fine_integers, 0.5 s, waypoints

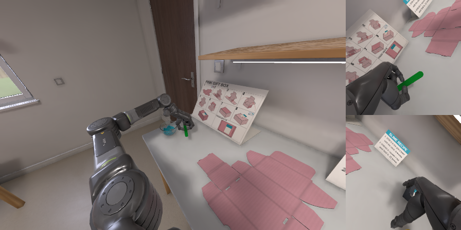R 377 -303 971, 9 1 -100, 97 23 9, 96, tips 15 -11 123, 24 104 125, 6 104 126, -10 40 66, -22 39 60. L 366 574 870, -1 -3 -100, -91 42 0, 5, tips 18 -31 108, 19 -59 109, 6 -45 63, -10 -43 56, -22 -41 51. Base. Head 65 26. Camera 112 84 1294, 31 81 -49, 89 -43 -14
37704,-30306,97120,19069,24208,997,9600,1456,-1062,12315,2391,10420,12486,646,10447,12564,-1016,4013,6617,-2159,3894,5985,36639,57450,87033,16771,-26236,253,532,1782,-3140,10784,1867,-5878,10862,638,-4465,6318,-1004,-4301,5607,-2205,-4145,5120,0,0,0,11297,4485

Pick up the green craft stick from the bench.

37740,-30269,97109,19071,24213,997,9600,1453,-1102,12398,2358,10390,12543,642,10464,12561,-1025,4030,6562,-2133,3898,5991,34947,55318,89338,15039,-22840,3564,0,1892,-4763,9817,2156,-4232,9841,634,-4465,6357,-1013,-4320,5574,-2160,-4144,5168,6,-9,0,11292,4485
